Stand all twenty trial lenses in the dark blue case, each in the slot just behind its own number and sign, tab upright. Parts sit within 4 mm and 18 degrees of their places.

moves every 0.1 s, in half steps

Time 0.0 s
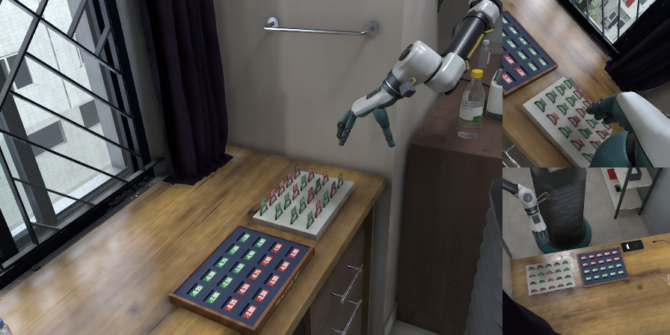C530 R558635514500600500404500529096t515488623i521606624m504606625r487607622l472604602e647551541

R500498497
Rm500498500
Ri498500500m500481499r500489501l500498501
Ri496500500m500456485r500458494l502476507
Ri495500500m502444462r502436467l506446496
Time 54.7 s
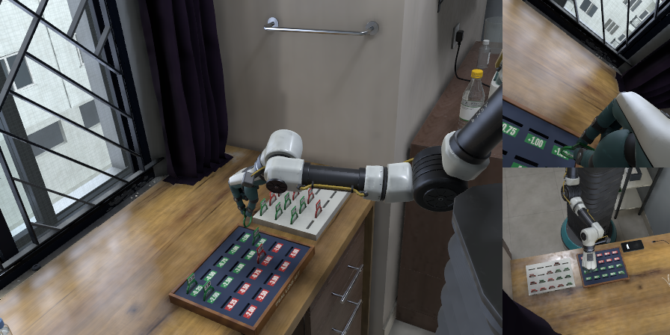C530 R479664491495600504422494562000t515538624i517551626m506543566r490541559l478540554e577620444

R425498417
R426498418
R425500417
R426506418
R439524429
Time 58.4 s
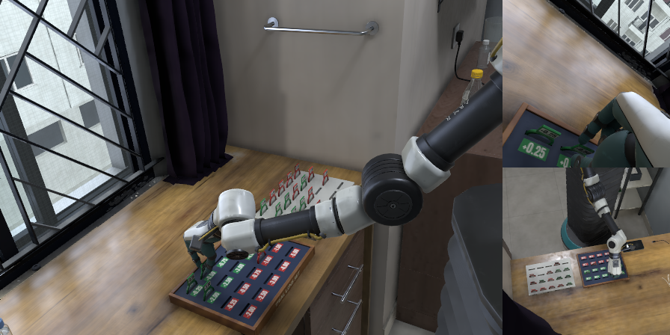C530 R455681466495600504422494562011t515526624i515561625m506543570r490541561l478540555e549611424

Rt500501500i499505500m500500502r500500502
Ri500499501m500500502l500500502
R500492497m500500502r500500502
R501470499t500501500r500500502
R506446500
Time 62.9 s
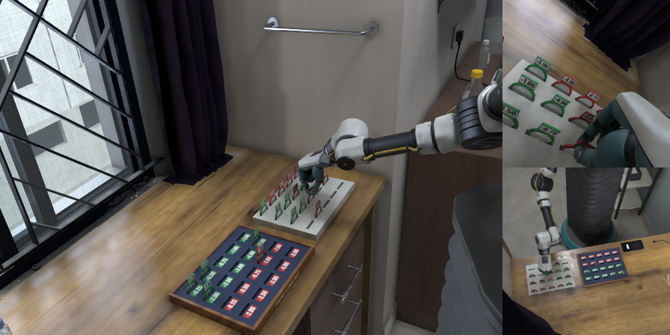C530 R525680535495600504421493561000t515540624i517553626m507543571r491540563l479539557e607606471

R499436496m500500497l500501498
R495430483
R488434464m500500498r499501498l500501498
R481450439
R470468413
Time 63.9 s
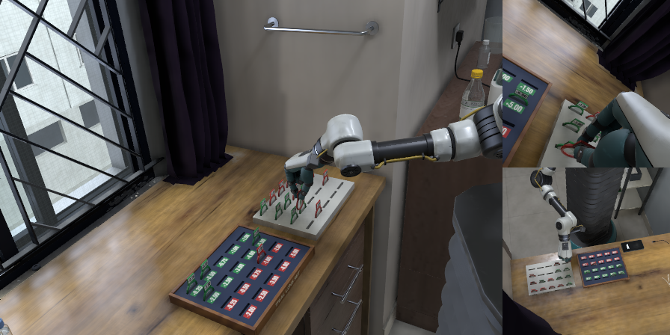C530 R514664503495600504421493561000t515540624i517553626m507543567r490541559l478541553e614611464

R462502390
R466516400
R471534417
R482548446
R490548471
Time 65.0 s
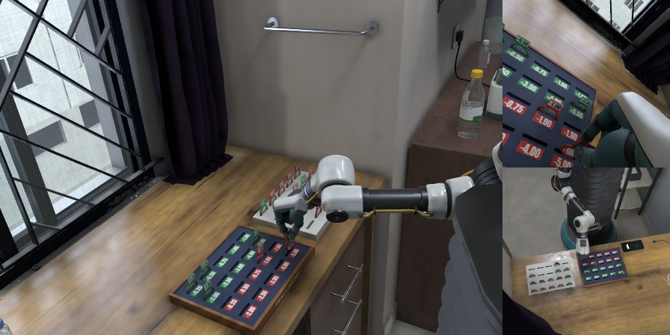C530 R506675481495600504421493561000t515540624i517553626m507543567r490541559l478541553e605626439

R497502500
R496506501
R496510501
R496512501
R497514500
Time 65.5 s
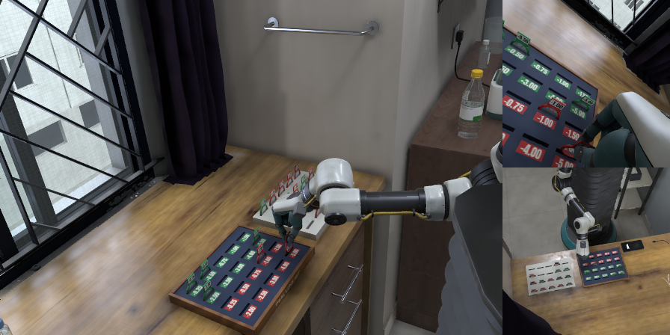C530 R505677481495600504421493561000t515540624i517553626m507543567r490541559l478541553e604626439

R500518497
R500518497
R500514497
R499506499
hold
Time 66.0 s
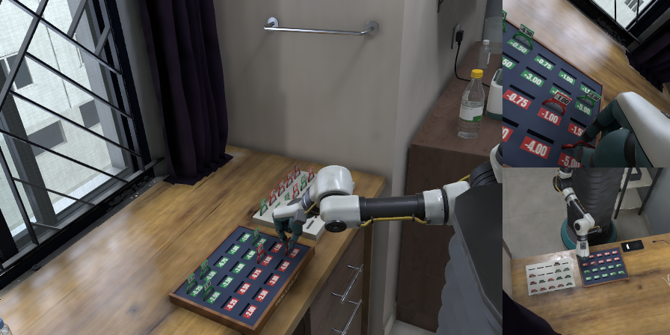C530 R505681481495600504421493561000t515540624i517553626m507543567r490541559l478541553e603626438

hold
R501498499500502500500
hold
hold
hold
hold
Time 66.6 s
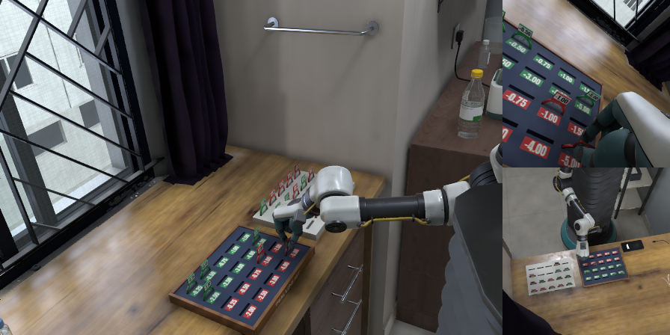C530 R506681481495600504422493562000t515540624i517553626m507543567r490541559l478541553e603626437

R499498499
hold
R497498497t502507498m500501499r500501500
hold
R499498499
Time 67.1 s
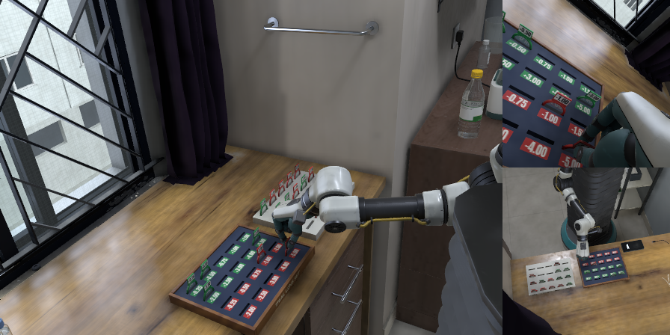C530 R505681481495600504422493562000t515540624i517553626m507544566r490541559l478541553e602627437

hold
hold
Rt501504499i500496499
Rt499500500i500499500
Rt500498500i500502500
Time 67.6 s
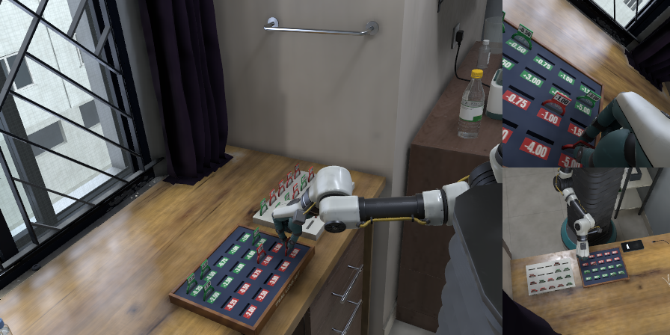C530 R505681481495600504422493562000t515539625i516554626m507544566r490541559l478541553e602627437

Rt500496500i500504500
Rt501490500i499514500m500500502r500500502l500500501
Rt500488500i499512499m500499505r500499504l500500503
Rt500492500i499508499r500499505
Rt499497500m500500505r500499504
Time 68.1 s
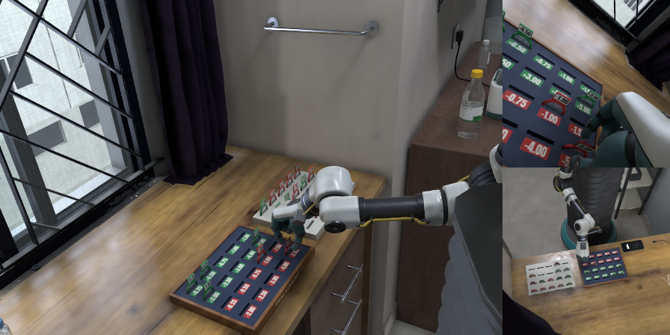C530 R505681481495600504422494562013t515527625i516566625m507543571r490540564l478541556e602627437

Rm500500502r500500502l500500502
Rm500500502r500500502
R499482499m500500502
R500456500
R504440513i500499500l501499501
R512444536
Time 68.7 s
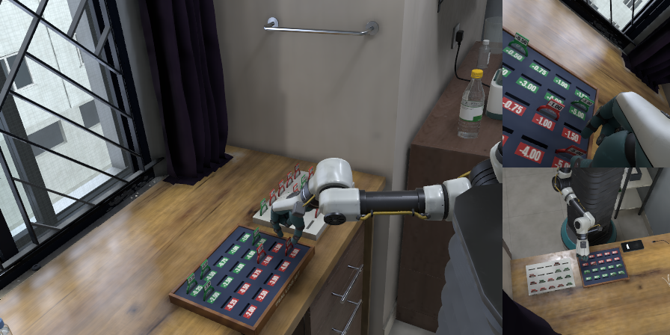C530 R505675482495600504422493562013t515527625i515566625m507543574r490540566l478540558e604626440

R521460566
R528478591l500499501
R531488606
R532496610
R532500610
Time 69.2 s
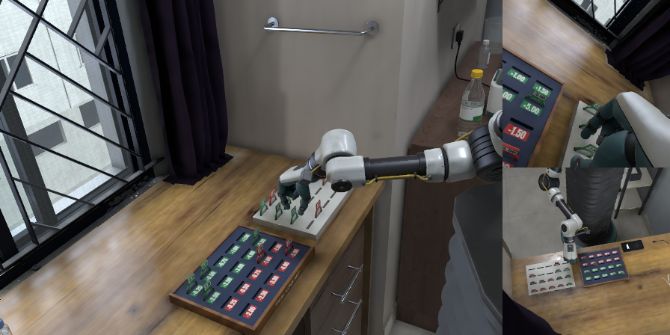C530 R512670503495600504422494562012t515527625i515566625m507543574r490540566l478539559e609615460

R533506609
R528512594
R521522569
R510522537
R505512514
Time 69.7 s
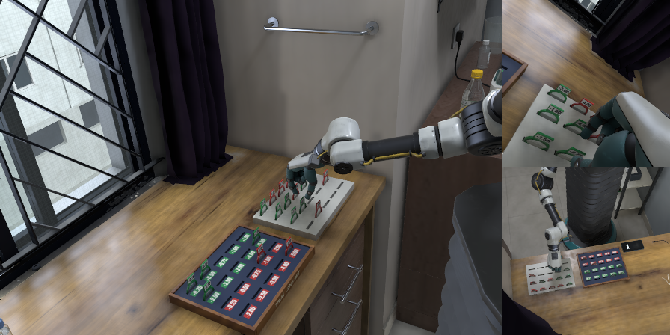C530 R518674524495600503422494562012t515527625i515566625m507544574r490540566l478539559e608609469

hold
hold
hold
R500520497t500506500i500496500
R500540497
R500538497t500506500i500496500
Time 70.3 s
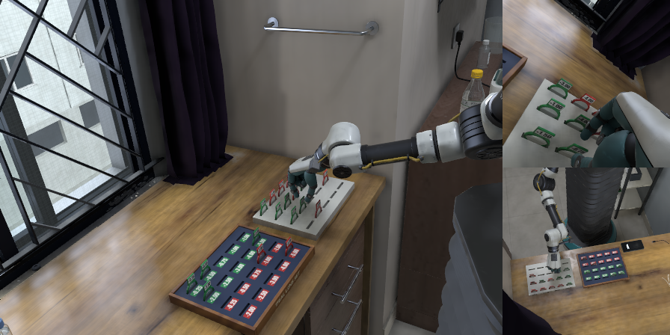C530 R518679524495600504422494562007t515531625i515563625m507544574r490540566l478539559e606611467

Rt500506499i500496500
R500498497t500505499i500496500
Rt500505500i500496500
Ri500495500
Rt500503500i500495500
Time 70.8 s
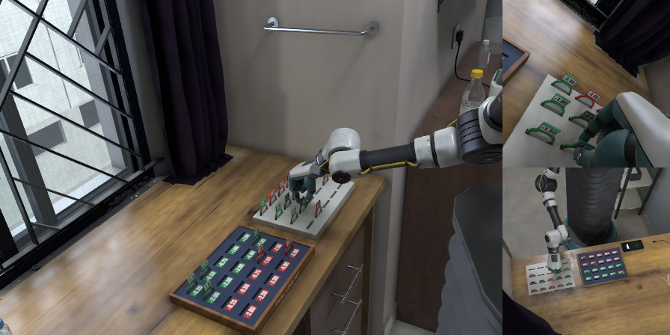C530 R518681524495600504422493562000t515538624i516557626m507544574r490540566l478539559e605612465

Rt500505500i500495500
Ri501495500
Rt501503499i501496499m500500499r500500499
R500496497t501505497i501494497m500500497r500500497l501501498
R500484497
